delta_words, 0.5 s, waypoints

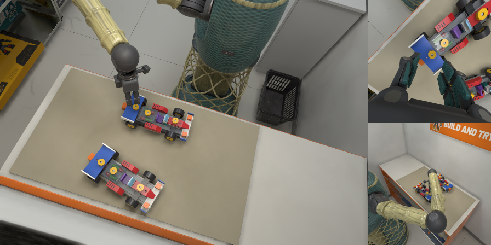R -115 892 507, 0 100 -2, 30 -2 -95, 51. Base. Camera 1083, 10 91 41, 99 -11 0

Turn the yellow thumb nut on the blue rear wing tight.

R left 42 up 41 away 11 tipaway 1 ccw 9 open 29 B500500500
